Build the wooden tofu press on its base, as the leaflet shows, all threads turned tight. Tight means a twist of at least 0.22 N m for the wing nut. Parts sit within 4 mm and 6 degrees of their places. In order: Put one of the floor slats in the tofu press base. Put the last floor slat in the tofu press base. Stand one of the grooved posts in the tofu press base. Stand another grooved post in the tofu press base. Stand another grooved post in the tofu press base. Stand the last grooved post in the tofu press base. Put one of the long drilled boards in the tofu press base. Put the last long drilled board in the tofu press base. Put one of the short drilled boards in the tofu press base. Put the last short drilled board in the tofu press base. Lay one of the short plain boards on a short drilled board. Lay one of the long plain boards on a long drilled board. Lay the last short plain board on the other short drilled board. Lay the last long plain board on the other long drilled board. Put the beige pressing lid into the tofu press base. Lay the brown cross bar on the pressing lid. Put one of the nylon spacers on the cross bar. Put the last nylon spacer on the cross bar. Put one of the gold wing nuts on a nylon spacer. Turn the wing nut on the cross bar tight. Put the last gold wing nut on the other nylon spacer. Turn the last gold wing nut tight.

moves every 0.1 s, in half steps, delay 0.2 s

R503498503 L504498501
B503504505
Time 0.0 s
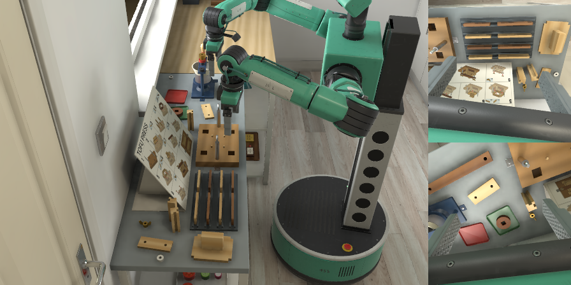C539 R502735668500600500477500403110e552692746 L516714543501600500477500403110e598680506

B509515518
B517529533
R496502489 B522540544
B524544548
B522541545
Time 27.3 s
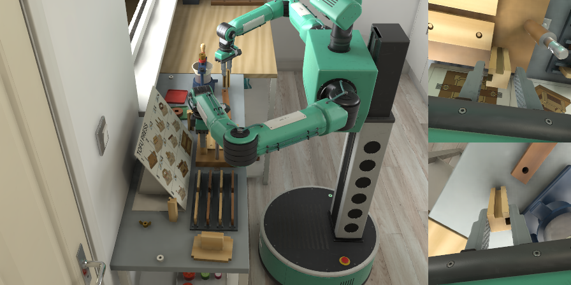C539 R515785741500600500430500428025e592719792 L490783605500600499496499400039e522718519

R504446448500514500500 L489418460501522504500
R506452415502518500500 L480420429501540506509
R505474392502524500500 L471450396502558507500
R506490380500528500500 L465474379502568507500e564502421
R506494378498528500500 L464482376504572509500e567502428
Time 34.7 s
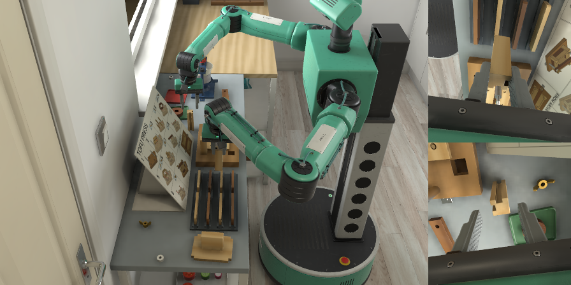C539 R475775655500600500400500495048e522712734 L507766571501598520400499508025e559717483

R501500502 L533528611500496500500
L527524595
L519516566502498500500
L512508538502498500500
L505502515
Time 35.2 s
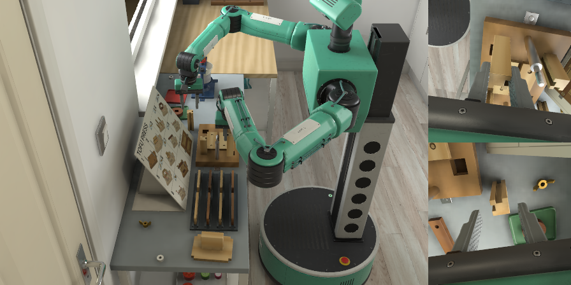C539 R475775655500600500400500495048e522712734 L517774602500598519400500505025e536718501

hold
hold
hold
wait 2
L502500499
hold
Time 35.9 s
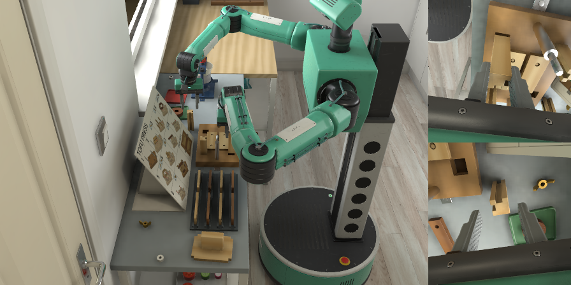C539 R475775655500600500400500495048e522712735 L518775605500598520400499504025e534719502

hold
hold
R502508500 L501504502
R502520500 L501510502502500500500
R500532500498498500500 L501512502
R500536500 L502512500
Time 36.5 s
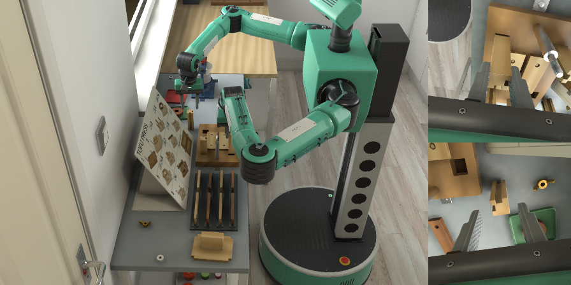C539 R475775655500600500400500495048e522712734 L518776605500598520400499504025e534719502

R501532502 L502516500
R504522501 L502520500
R502510500 L502522500
L502520500
L502512500
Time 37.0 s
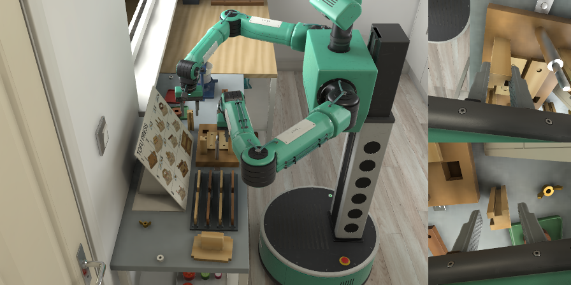C539 R475784655500600500400500494048e521717734 L518781605500598521400499504025e535722502

hold
hold
R502498500500500500469 L502500500498500500514
hold
L502500500500500500500
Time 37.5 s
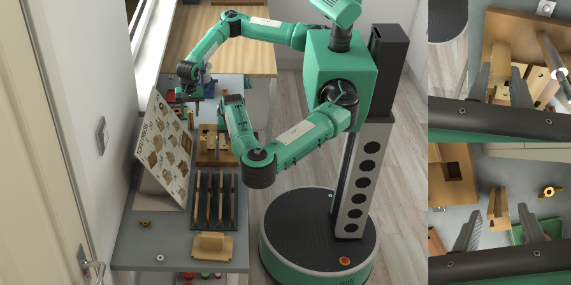C539 R475785655500600500400500494048e521717734 L518783605500598521400499504025e535724502

hold
R504488501 L502488500
R504470501 L502470500
R512446493500502500500 L502450484e509470488
R530422476500506500500 L502432457496500501500
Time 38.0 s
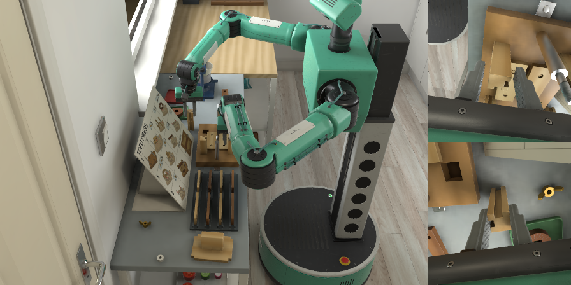C539 R475783655500600500400500494025e521716734 L518782605500598521400500504039e535722502

R558432456502508500500 L502446422494500501484
R580470439502512500500 L503486392492500500500
R571508443500512500500 L501516377492500500500
R540528469 L499528374490500500500
R514528491e496510491 L501530377490500500500
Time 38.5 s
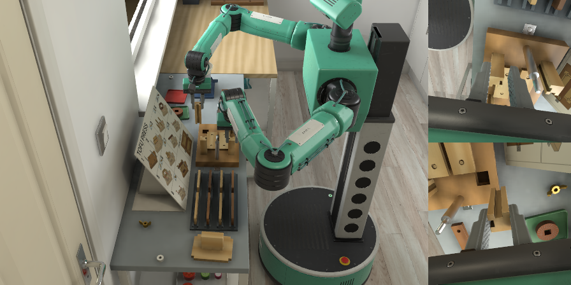C539 R486770646500600500400500500025e520709731 L518772589500599517400499504023e547717491

R504514501 L500530381489498502500e591506454
L503530377487498501500e590504460
L501530375487500501500e586504469
L501530377490500500500e580506476
L501526383490500500500e572504482
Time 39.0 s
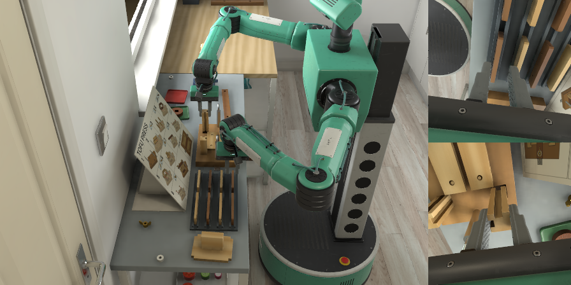C539 R491775641500600500400500503025e520710729 L517780554500600508400500503023e574720476

L502522406492500500500e554502488
L501514436494500501500
L500506465496500501500
L501502488
L500498498
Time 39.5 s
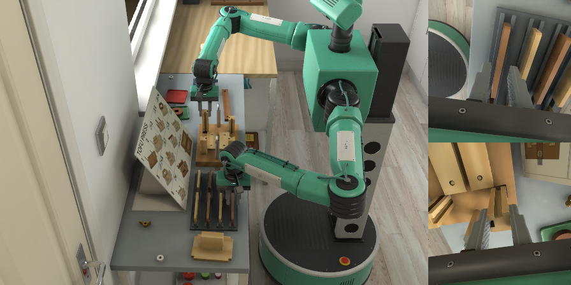C539 R491775641500600500400500503025e520710729 L517787526500600501400500503023e592721471

hold
hold
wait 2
L501498504
hold
hold
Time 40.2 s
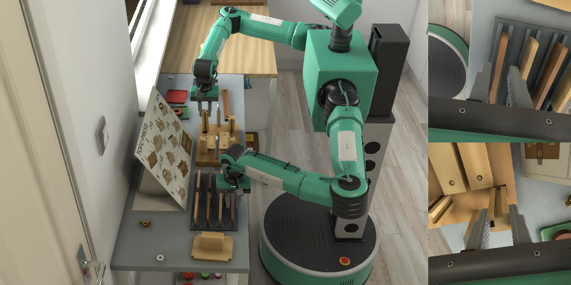C539 R491775641500600500400500503025e520710729 L517788524500600500400500503023e593721471

hold
R501504502500502500500 L501514502
R501510504498502500500 L501530502498500500500
R501512504 L502536500
R501512502 L502532500
R504516501 L504518501
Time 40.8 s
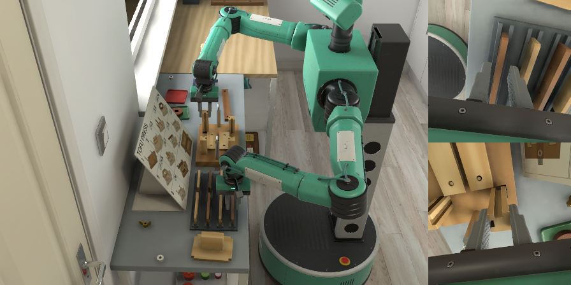C539 R491776641500600500400500504025e520711729 L517791524500600500400500503023e592721471

R504520501 L503504503
R501522502
R501520502
R501512502
hold
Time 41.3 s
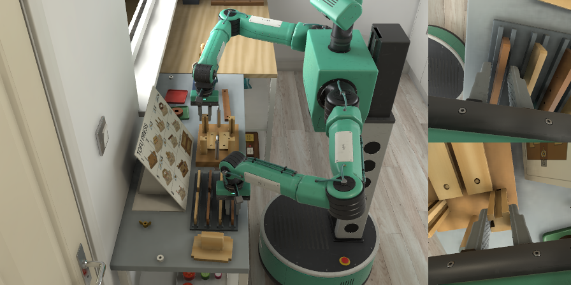C539 R491782642500600499400500504025e519714729 L517796524500600499400500503023e591722471

hold
R502498500500500500514 L501498502500500500477
hold
hold
L502498500
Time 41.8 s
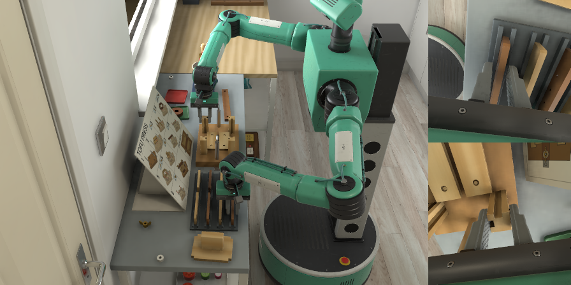C539 R491783642500600499400500504037e519715729 L517796525500600499400500503009e591722471

R503496503 L502494500
R503480505 L502480500
R501460513 L501462504
R496444544 L503432513
R491438580500500500511 L502406525
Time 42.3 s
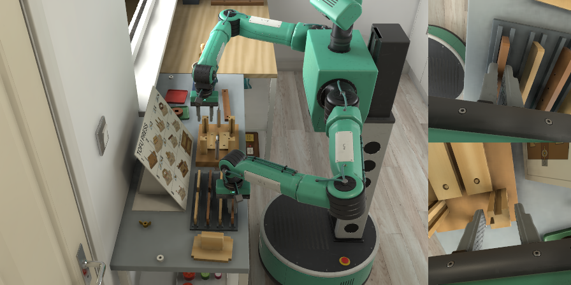C539 R491780642500600499400500504039e519714730 L517793524500600499400500503007e591722471

R488448610 L503406556
R489464625 L502424587
R486472628e558486586 L501450607e413484518
R486474628502500500500 L503474616e402482530
R487472624 L504484620e394482540
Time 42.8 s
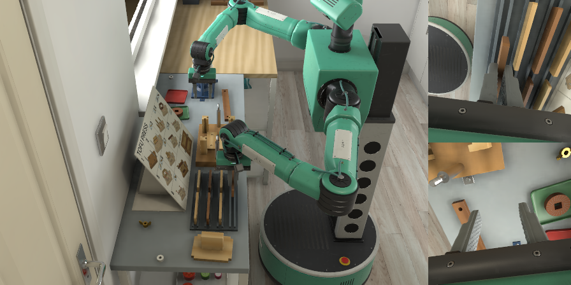C539 R488768668500600499400500504050e529709748 L517772539500600499400500503007e585720472

R489474617 L506490623
R491480590 L504490622
R495486556 L504490622
R498492524 L502490620
R501496506 L502490620e397484588
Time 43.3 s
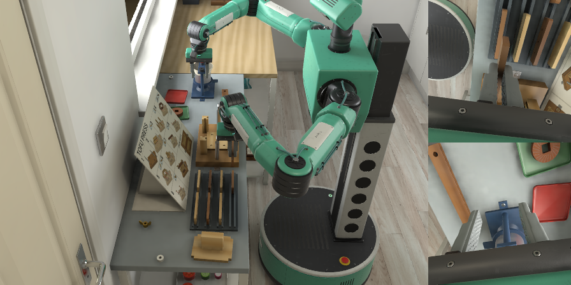C539 R485762697500600499400500504050e545707767 L518769572500600498400500503007e556715484

R502498500 L504490620e403482598
L504490620502500500500e412488602
L503494616e424494603
L502500603e439494599
L503514564e464506565
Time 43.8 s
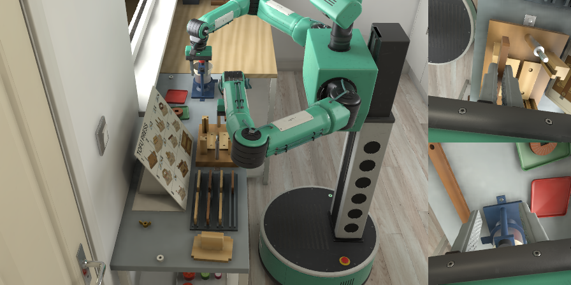C539 R485761699500600500400500504050e547706768 L518766605500600499400500503007e528711510

L502524525
L501518502
hold
hold
hold
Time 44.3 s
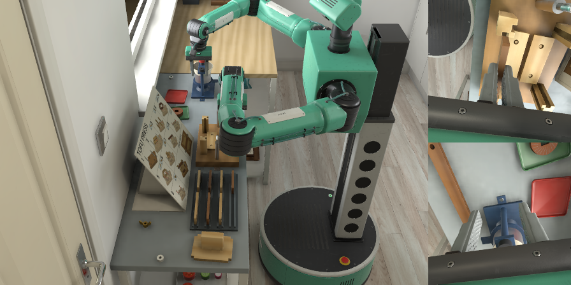C539 R485761699500600500400500504050e547707768 L518770617500600499400500503007e519712525

hold
hold
R503498497 L503500497
R503498495 L503500495
hold
hold
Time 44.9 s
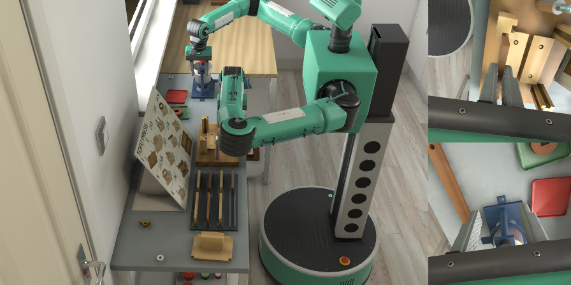C539 R485761699500600500400500504050e547707768 L518770617500600499400500503007e519713525

hold
L502506500
L500512500
L500516500
L502520499
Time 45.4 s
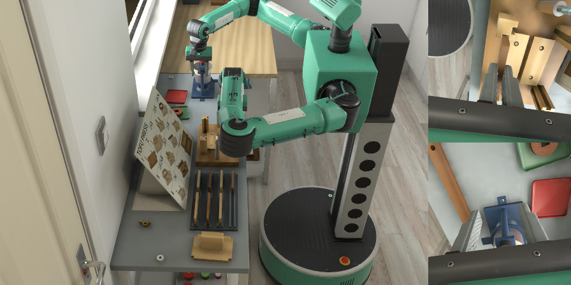C539 R485761699500600500400500504050e546707768 L518772617500600499400500503007e520713524

L502536499
L502552499
L500562498
L500562498
L502550499e499524504
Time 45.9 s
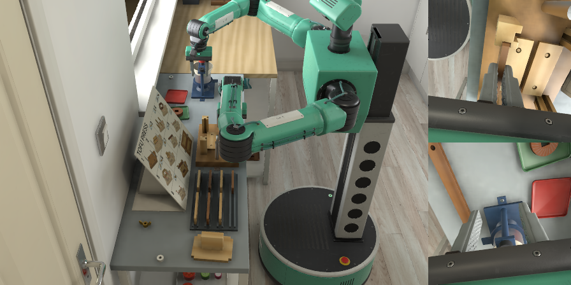C539 R485761699500600500400500504050e546707768 L518782617500600499400500503007e519718525

L502532499
L502514499
hold
hold
R500498498 L500500498500500500511
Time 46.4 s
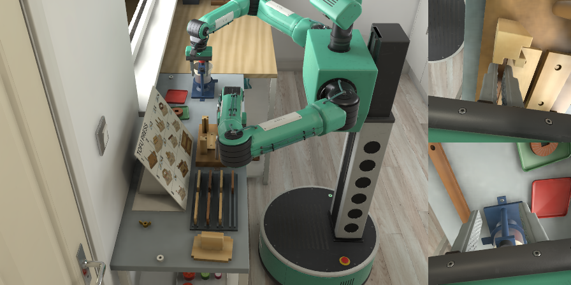C539 R485761699500600500400500504050e546707768 L518792617499600499400499503007e519724525

hold
hold
L502498499
L502494499
L502478499
L502456500
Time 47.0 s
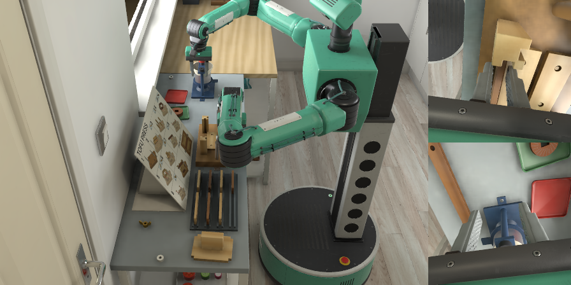C539 R485761699500600500400500504050e546707768 L518792617499600499400500503018e519724525

L500420498
L500394490
L495392462
L486410429500500500505e543454432
L477454398e563478408
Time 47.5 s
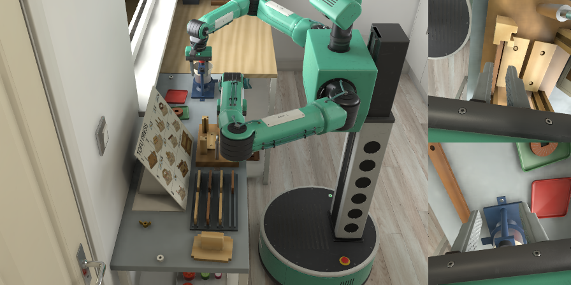C539 R485761699500600500400500504050e546707768 L517773615499600499400499503018e520716523

L473498380e576506399
L473522372
L472528374
L474532377
L472530376
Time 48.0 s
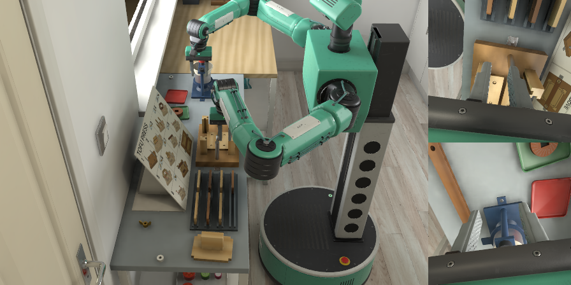C539 R485761698500600500400500504050e546707768 L510767585500600500400500503023e538712499

L472530376e581514445
L472530376e574510456
L472530378e568510463
L472530378
L473532380
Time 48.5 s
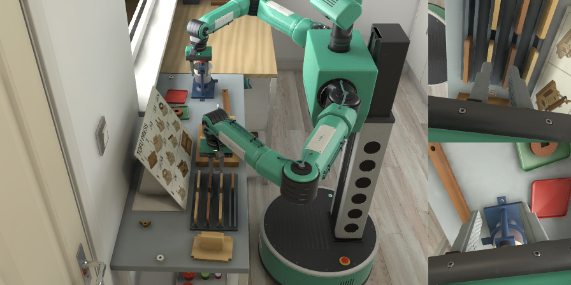C539 R485761698500600500400500504050e546707768 L502776551500600500400500503023e561718481

L476532394
L486534431500500502500
L495536470
L499522494
hold
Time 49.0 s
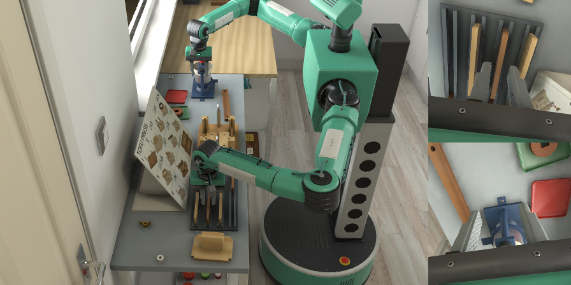C539 R485761698500600500400500504050e546707768 L496786525500600501400500503023e575721475

hold
hold
hold
L501496504
L501496506
hold
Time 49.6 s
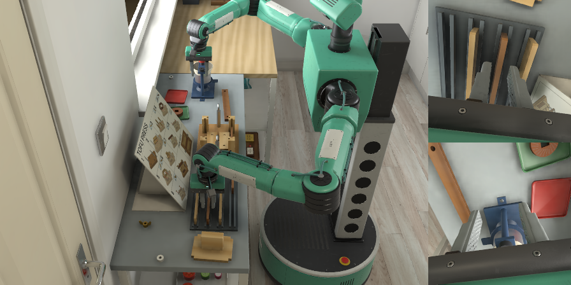C539 R485761698500600500400500504050e546707768 L496788524500600500400500503023e575722475

hold
hold
L504514501
L504530501
L502536500
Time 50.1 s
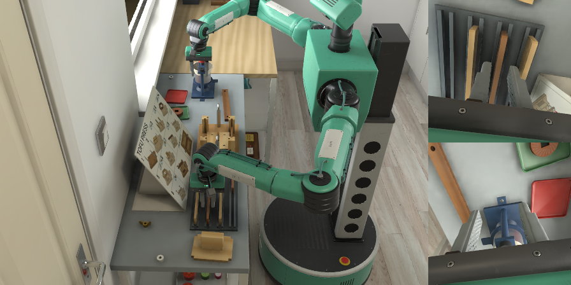C539 R485761698500600500400500504050e546707768 L496788525500600500400500503023e575722475

L502532500
L502520500
hold
hold
hold
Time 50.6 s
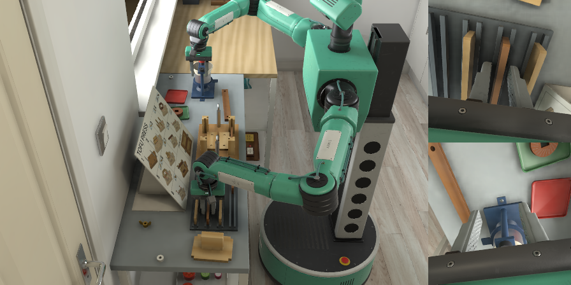C539 R485761698500600500400500504050e546707768 L496796525500600500400500503023e574724476

L502498500500500500477
hold
hold
hold
L501488502
L501472502
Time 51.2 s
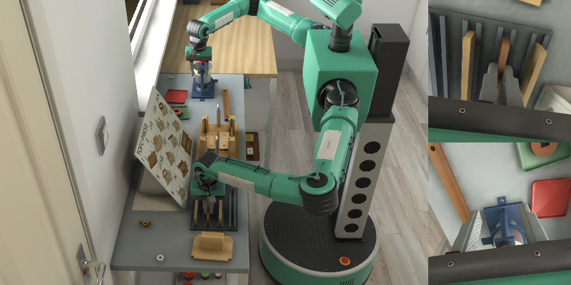C539 R485761698500600500400500504050e546707768 L496796525500600500400500503007e574724476

L501446506e494482501
L502416517
L501404539
L498412569
L495436598
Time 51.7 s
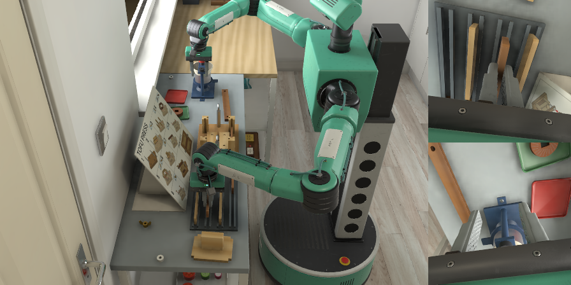C539 R485761698500600500400500504050e546707768 L496785527500600500400500503007e574720476

L493464614e418484540
L494480620e412484549
L495486622e413486553
L495488622
L495490622
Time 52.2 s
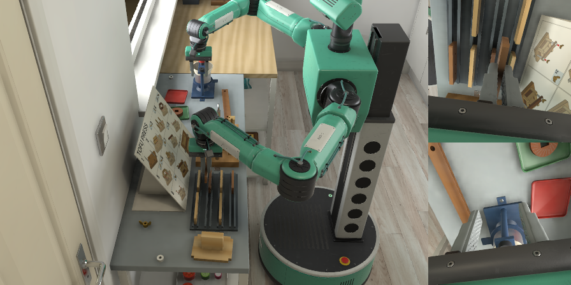C539 R485761698500600500400500504050e546707768 L494770556500600499400500503007e553715487

L496490620
L494490620
L494490620500500500500e421490590
L495488622e425488597
L494490618e436488594
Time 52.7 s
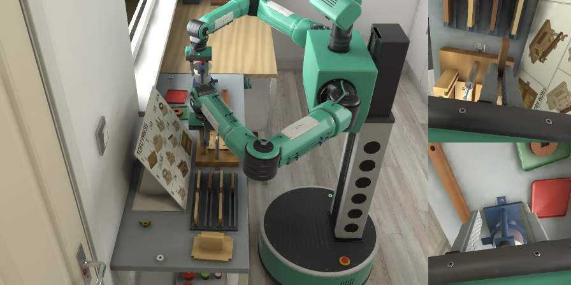C539 R485761698500600500400500504050e546707768 L492768586500600499400500503007e534714503

L494496610
L496506585
L500520545
L501524513
hold
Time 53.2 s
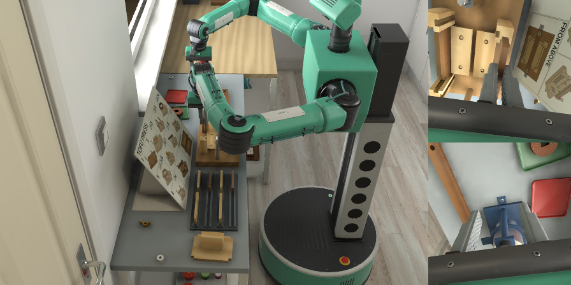C539 R485761699500600500400500504050e546707768 L491767616500600499400500503007e518712528

hold
hold
hold
hold
hold
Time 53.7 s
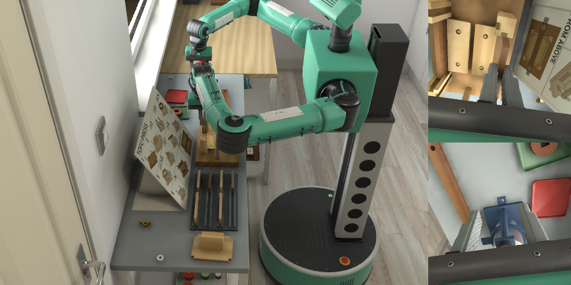C539 R485761699500600500400500504050e546707768 L490770618499600499400499503007e517714529

L503500495
hold
hold
hold
L502506499
L503514497500500498500
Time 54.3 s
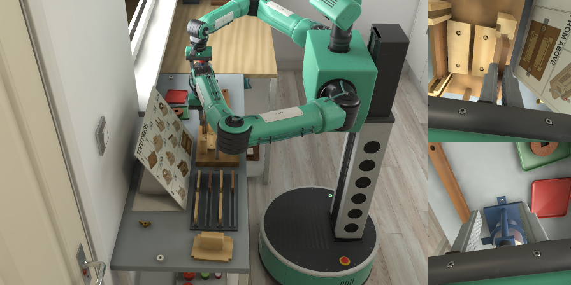C539 R485761699500600500400500504050e546707768 L491770618499600499400499503007e517714529

L503516497
L502520499
L502536500
L502552500e497524505
L500562498e500528502
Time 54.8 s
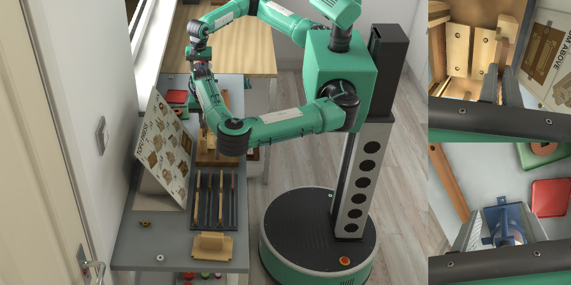C539 R485761699500600500400500504050e546707768 L491774617501600499400501503007e517716528

L500562498e500532502
L502550499e500530502
L502530499e500518502
L503514497e500512502
L501502496e500502500
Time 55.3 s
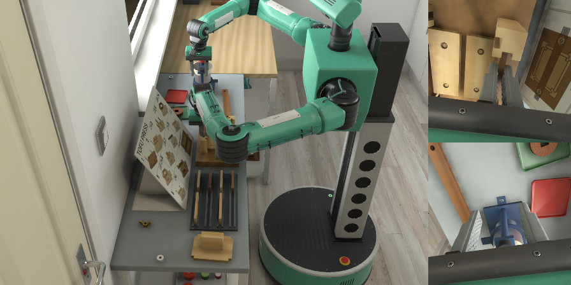C539 R485761699500600500400500504050e546706768 L491789617500600500400500503007e517723529

hold
hold
L501500496498500500511
hold
hold
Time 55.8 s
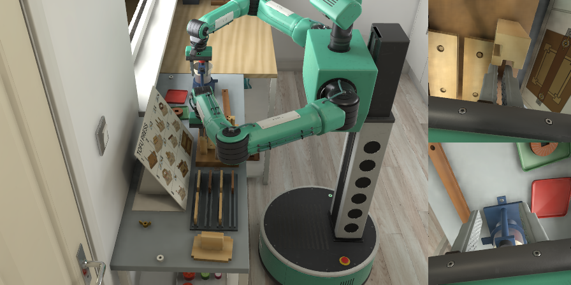C539 R485761699500600500400500504050e546707768 L491791618500600500400500504007e517724529

hold
L504492501
L504478501
L500456498
L499422485502500500500
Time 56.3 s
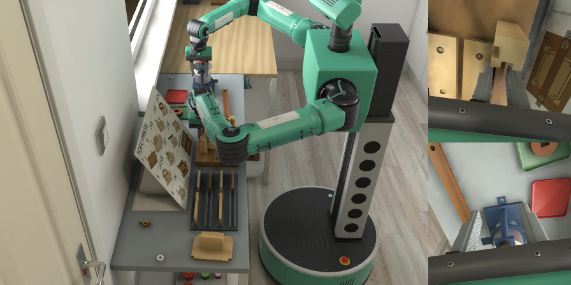C539 R485761699500600500400500504050e546707768 L491791617501600499400501503018e517724529

L497402468504500501505
L493420433508500500500e533468438
Re495502495 L493456400510500500500e552486410
L506490378512500501500e573508394
L525512377513500499500e589520387
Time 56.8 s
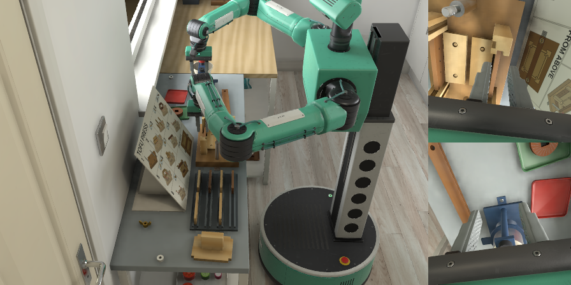C539 R485761699500600499400500504050e546706768 L490773610500600502400500504023e521716521

L548514386513500499500e597518396
L570516395510500500500e608516402
L585514403510500500500
L591516413508500500500
L585530421506500499500
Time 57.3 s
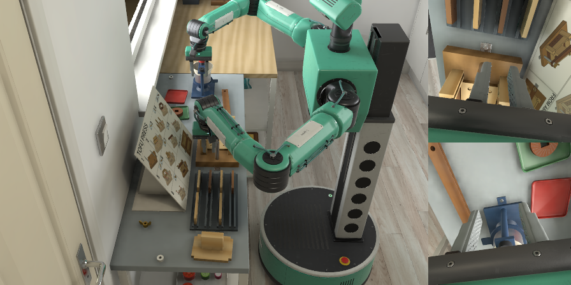C539 R485761698500600500400500504050e546707768 L498774578500599514400500504023e547719491

L571546437506500499500
L542550463
L515544487
L502524500500500498500
L501506502
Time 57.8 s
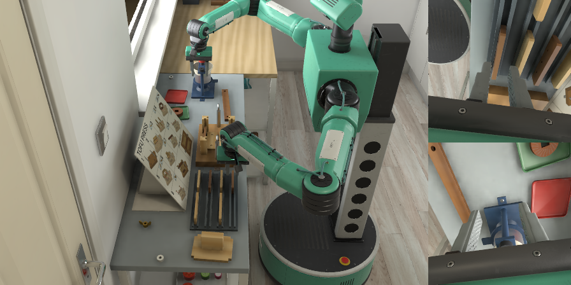C539 R485761698500600500400500504050e546707768 L518784559500598521400499503023e575723475

hold
hold
hold
hold
hold
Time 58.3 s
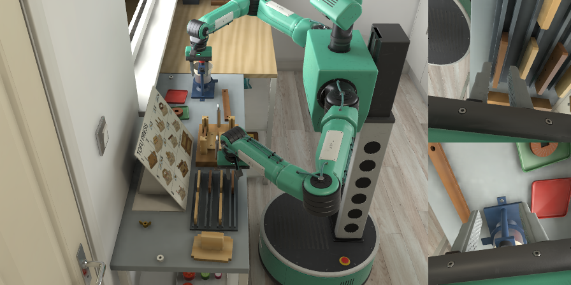C539 R485761698500600500400500504050e546707768 L518787559501598521400500503023e576724475

L501498504
hold
hold
hold
L500516500
L500534500498500500500
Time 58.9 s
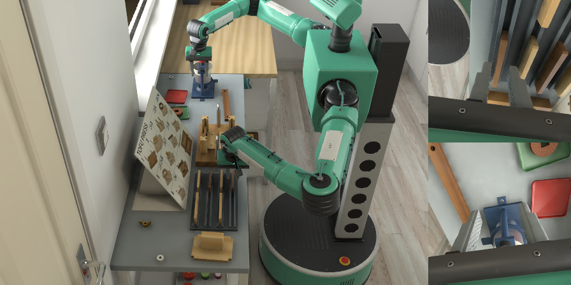C539 R485761698500600500400500504050e546707768 L518787560501598521400500503023e575724475

L502540500
L500534500
L502520500
L502506500
hold
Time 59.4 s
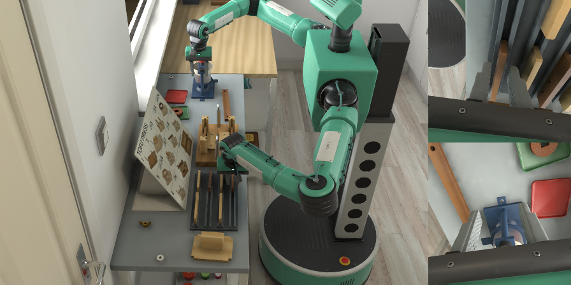C539 R485761698500600500400500504050e546707768 L518795560501598520400501503023e574726476

hold
L502498500500500500477
hold
hold
hold
